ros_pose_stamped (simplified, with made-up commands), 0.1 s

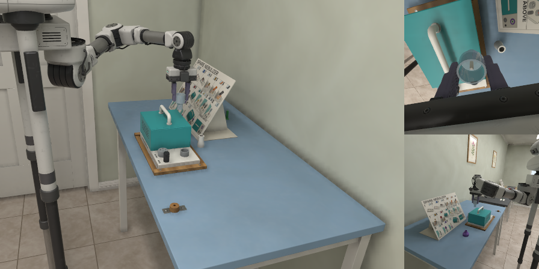R 644 -81 1044, 0 1 -100, 98 -18 0, 41. Base. Camera -15 -1252 1490, 50 76 -41, 85 -53 7
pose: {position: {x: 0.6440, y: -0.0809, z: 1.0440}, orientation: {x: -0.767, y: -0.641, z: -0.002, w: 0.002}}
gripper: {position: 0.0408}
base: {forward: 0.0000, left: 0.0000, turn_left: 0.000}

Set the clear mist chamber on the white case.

pose: {position: {x: 0.6233, y: -0.1355, z: 1.0439}, orientation: {x: -0.768, y: -0.641, z: 0.001, w: 0.001}}
gripper: {position: 0.0309}
base: {forward: 0.0001, left: -0.0001, turn_left: 0.000}
